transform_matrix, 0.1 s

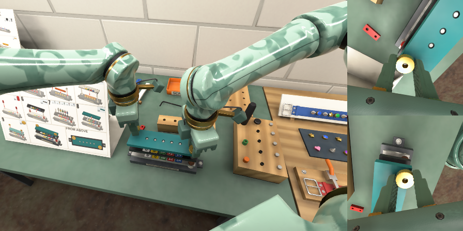R 322 -166 132, -1 1 -100, -99 14 1, 25. L 455 -33 131, 0 0 -100, -97 22 0, 27. Base. Head -22 49. Camera 135 -29 523, 61 -25 -75, -38 -93 0
right matrix: -0.137 -0.991 -0.011 0.322 -0.991 0.136 0.012 -0.166 -0.011 0.013 -1.000 0.132; gripper: 0.025
left matrix: -0.223 -0.975 0.000 0.455 -0.975 0.223 -0.001 -0.033 0.001 0.000 -1.000 0.131; gripper: 0.027
base: 0.000 0.000 0.000
head: -0.387 0.847

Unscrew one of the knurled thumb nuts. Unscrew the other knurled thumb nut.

right matrix: 0.382 -0.924 -0.007 0.323 -0.924 -0.382 0.012 -0.168 -0.013 0.002 -1.000 0.132; gripper: 0.000
left matrix: 0.287 -0.958 -0.001 0.455 -0.958 -0.287 -0.001 -0.033 0.000 0.001 -1.000 0.132; gripper: 0.000
head: -0.390 0.847
